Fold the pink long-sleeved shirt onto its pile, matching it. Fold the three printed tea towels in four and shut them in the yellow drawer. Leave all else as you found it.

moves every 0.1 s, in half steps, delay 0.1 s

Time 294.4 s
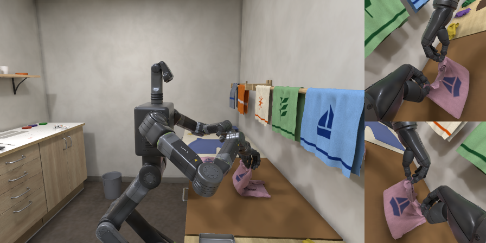C510 R586609521513599510577483562000t516546621i521554624m504558625r487553622l472555610e521586436 L588609550515598486429520567000t516456622i521442625m504444624r487448622l472445609e529583643

R536514492496502504500 L538514500506496506500
R538516494494502506500 L540516500506496506500
R536518494496502504500 L538518502506496506500
R536520494496502504500 L538520500506498506500
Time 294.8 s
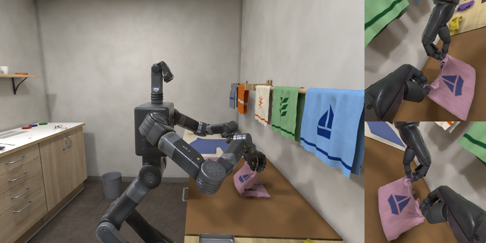C510 R594612520509599508578488561000t516546621i521555624m504558625r487553622l472555610e524585439 L596612550511599490427515566000t516456622i521442625m504444624r487448622l472445609e533583638

R534522492496502504500 L536520500506498506500
R534522494494502506500 L536520496506498506500
R532524492 L534524498506496506500
R530526494496502504500 L532528496504496506500
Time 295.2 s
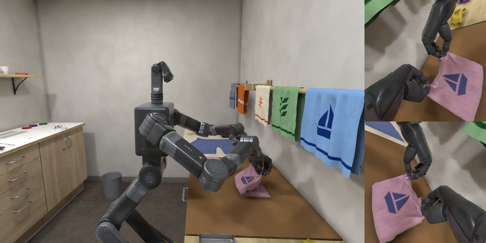C510 R600617519506600505579493560000t516546621i521555624m504558625r487553622l472555610e527585443 L603616550506600494425509566000t516456622i521442625m504444624r487448622l472445609e537582633

R528530494496502504500 L530530498504496504500
R526530495494502504500 L530530498504498504500
R524530495496502504500 L528530498506498504500
R522530495496502504500 L524530499504498506500
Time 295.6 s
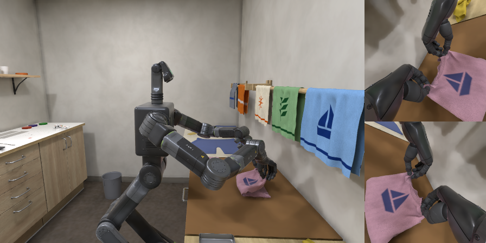C510 R606623517502600502580497560000t516546621i521554624m504558625r487553622l472555610e530585447 L609623550503600497424504565000t516456622i521442625m504444624r487448622l472445609e539583628

R518526497 L518526497504498504500l500501500
R512518497498500502500 L514518499502498502500
R506510500 L506510498
R500502500
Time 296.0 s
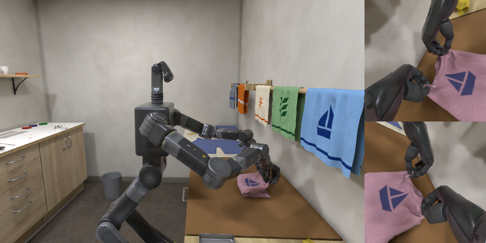C510 R609628517500600501580500559000t516546621i521554624m504558625r487553622l472555610e531586450 L613628550500600500423500564000t516456622i521442625m504444624r487448622l472446609e541584623

hold
hold
hold
R500502498498500500500 L500502502502500502500
R502508498498500502500 L502506502
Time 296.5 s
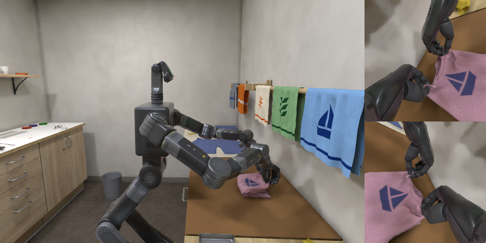C510 R609628517500600500580500559000t516546621i521555624m504558625r487553622l472555610e531586450 L613628549500600499423501564000t516456622i521442625m504444624r487448622l472446609e541584623

R504512498496500504500 L504512500502500504500
R504516498 L504514500502500504500
R504516498496500502500 L504516500504500504500
R502518498498500502500 L504514502
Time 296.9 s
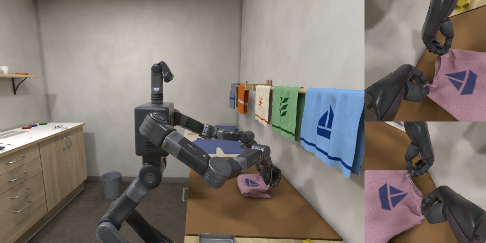C510 R610630516498600499580502559000t516546621i521554624m504558625r487553622l472555610e532586452 L613630550498600501423498564000t516456622i521442625m504444624r487448622l472446609e542584621

R502514498498500504500 L504512502502500502500
R502512496 L502510502502500502500
R502506498498500502500 L500506500
hold
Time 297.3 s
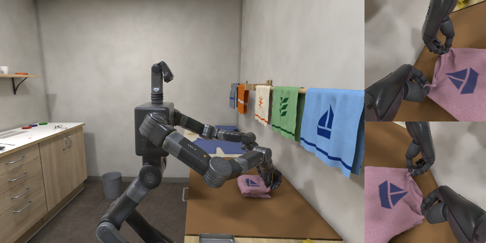C510 R611634516496600497580505559000t516546621i521554624m504558625r487553622l472555610e533586453 L614633550496600503423495564000t516456622i521442625m504444624r487448622l472446609e542584620

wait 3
Rt501508497 Lt500490496i499510497
Rt501506498i500495499m500496499 Lt500493498i499508498m501502500
Rt501505498 L500496500t500495498
R500498500t500501499i499497499m500498499r500502500l500501500 Lt500498499i500505498m501500500r500498500l500498500
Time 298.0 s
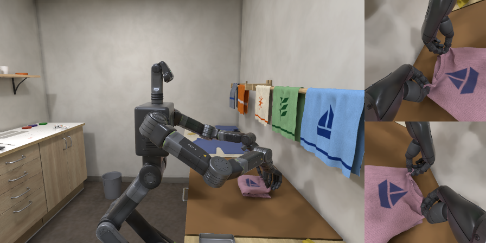C510 R611634516496600497580505559000t516546621i521555624m504557625r487553622l472555610e533586454 L615634550496600503423495564000t516456622i521442626m504444625r487448622l472446609e542584619

Rt500494502i499501500m500501500r500505500l500505500 L500496500t499504501i500501499m500498500r500495500l500495500
Rt499490503i500504501m500502501r500507500l500506500 Lt499508502i500498500m499496501r500493500l501494500
R498496500t499489503i500505501m500503501l500506500 Lt499509502l500494500
Rt499491502
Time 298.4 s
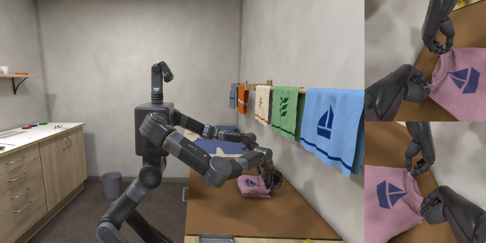C510 R611634516496600497580505559004t516539623i521557625m504558625r487558622l472560610e533586454 L615634550496600503423495564005t515462624i521442625m504441625r487442622l473441609e542584619

Ri500503500m500502500r500502500l501503500 Lt500504501i500498500m500498500r500497500l500496500
Rt500497500i500503500m500502500r500503500l501503500 Lt500503500i500497500m500497500r500497500l500497500
hold
Ll500499500
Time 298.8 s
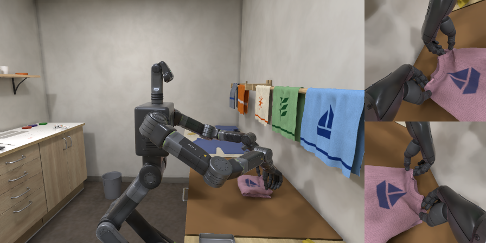C510 R611634516496600497580505559014t515532624i521561625m504561626r487562622l473564610e533586454 L615634550496600503423495564013t515467624i521439625m504439626r487438622l472436609e542584619

Rt500498500i500502500m500502500r500502500l500502500 Lt500502500i500498500m500498500r500498500l500498500
R500498500t500498500i500502500m500503500r500503500l500502500 L500498500t500503500i500497500m500498500r500497500l500497500
Rt500498500
R500496500 L500496500
hold
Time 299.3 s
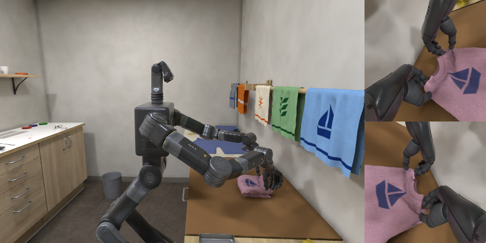C510 R611634516496600497580505559019t515530624i521564625m504564626r487565622l473566610e533586454 L615634550496600503423495564020t515471624i521436625m504436626r487435622l472433609e543584619

hold
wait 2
R500488498t500499500i500501500m500501500l500501500 L500488502m500499500l500499500
R504478496t500498500i500502500m500502500r500501500l500502500 L504478504t500502500i500498500m500498500r500498500l500498500
R506464492 L506464508
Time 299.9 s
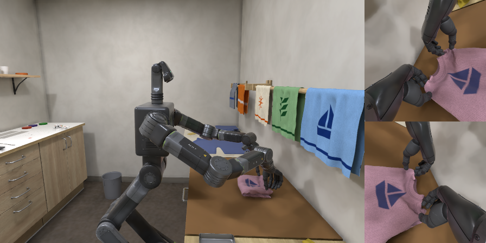C510 R612634516495600497580505559020t515529624i521564625m504565626r487565622l473567610e533586454 L615633550496600503423495564020t515471624i521435625m504436626r487435622l472433609e543584619

R503458490t500498500i500502500m500502500r500502500l500502500 L507458510t500502500m500498500
R499452484502500496500 L501452516498502496500l500499500
R495448480506500492500 L495448522494502492500t500501500i500499500r500499500e496482534
R488446473507500490500l500501500 L490448529491504490500
